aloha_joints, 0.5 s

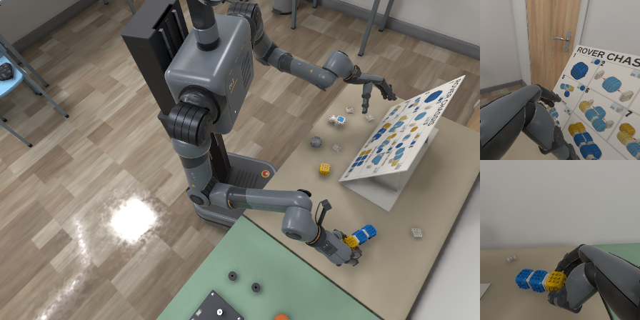R joints -6 13 3 118 11 -62 55, 556 -319 77, 39 46 -80, 76 -65 0, 33, tips 18 21 123, 26 70 125, 6 70 125, -14 42 56. L joints 0 32 -22 125 -4 -67 98, 569 201 136, 48 -47 -74, -71 -71 -1, 96, tips 17 13 122, 29 -106 123, 6 -107 125, -18 -107 121. Torso joints 607. Base. Camera 404 -598 1003, -25 44 -86, 94 32 -11
[0.002, 0.555, -0.390, 2.180, -0.063, -1.165, 1.710, 1.00, 0.017, 0.013, 0.122, 0.029, -0.106, 0.123, 0.006, -0.107, 0.125, -0.018, -0.107, 0.121, -0.109, 0.221, 0.061, 2.065, 0.196, -1.088, 0.958, 0.34, 0.018, 0.021, 0.123, 0.026, 0.070, 0.125, 0.006, 0.070, 0.125, -0.014, 0.042, 0.056, 0.607, 0.000, 0.000, 0.000]

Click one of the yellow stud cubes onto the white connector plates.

[0.001, 0.555, -0.390, 2.179, -0.065, -1.163, 1.711, 1.00, 0.017, 0.013, 0.122, 0.029, -0.106, 0.124, 0.006, -0.107, 0.125, -0.018, -0.107, 0.121, -0.301, 0.218, -0.004, 2.016, 0.215, -0.687, 1.124, 0.18, 0.021, 0.054, 0.112, 0.025, 0.053, 0.119, 0.006, 0.054, 0.119, -0.013, 0.042, 0.056, 0.608, 0.000, 0.000, 0.000]
